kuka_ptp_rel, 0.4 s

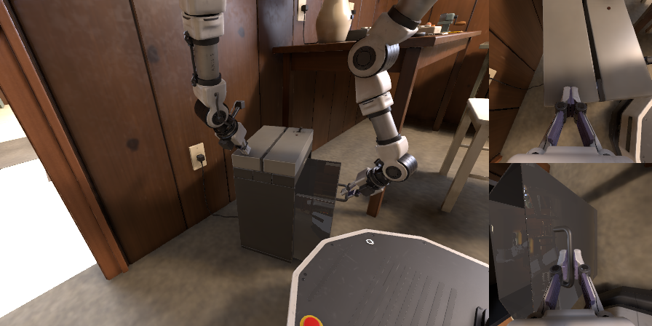R joints 42 4 70 3 67 71, 312 -314 272, 62 -13 -77, -77 -30 -57, 9. L joints 77 -18 59 98 -30 28, 565 -59 468, 16 -63 -76, -97 -25 0, 0. Torso joints 518. Camera 68 394 770, 66 -59 -46, -69 -72 -7

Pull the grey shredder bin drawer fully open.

R: PTP_REL {A1 -1.13, A2 0.67, A3 0.76, A4 -0.78, A5 1.86, A6 0.44}
R: GRIP(0.0)
L: PTP_REL {A1 0.01, A2 0.00, A3 -0.02, A4 -0.06, A5 0.00, A6 0.07}
L: GRIP(0.2)
